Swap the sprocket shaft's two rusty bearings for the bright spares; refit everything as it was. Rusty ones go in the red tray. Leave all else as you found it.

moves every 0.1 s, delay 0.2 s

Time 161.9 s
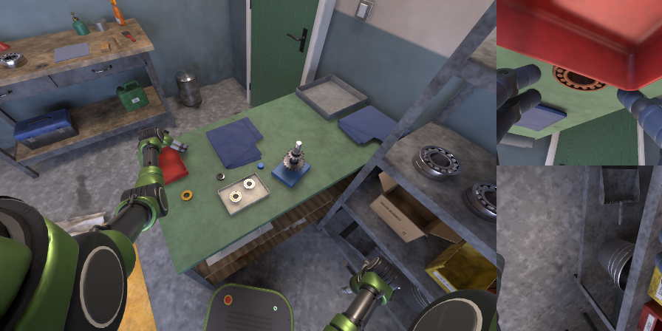C554 R608729278532591528569458558126t500425646i512574647m488574647e538653217 L412693424543582538424510564064t500542645i512460646m488460646e428632310

hold
L500498499
hold
hold
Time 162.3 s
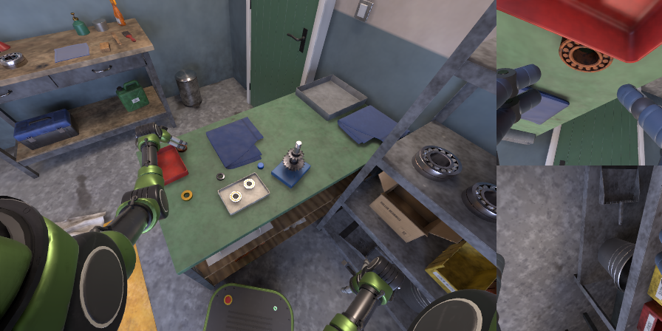C554 R608729278532591528569458558126t500425646i512574647m488574647e538653218 L412690424543582538424510564064t500542645i512460646m488460646e428632310

hold
L501506499
L501513499499500500500
L501519499
L501520500
L501518500
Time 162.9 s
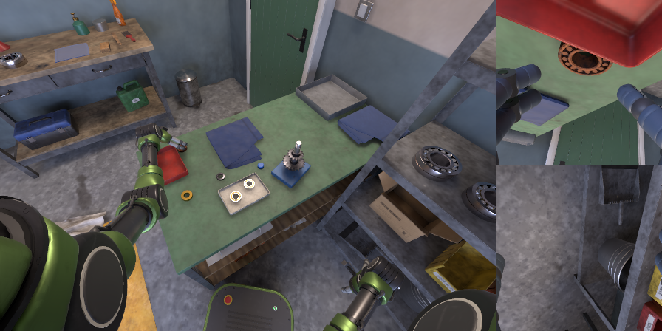C554 R608729278532591528569458558126t500425646i512574647m488574647e538653218 L412692424543582537424511564064t500542645i512460646m488460646e427631311

L501514499
hold
L500503498
hold
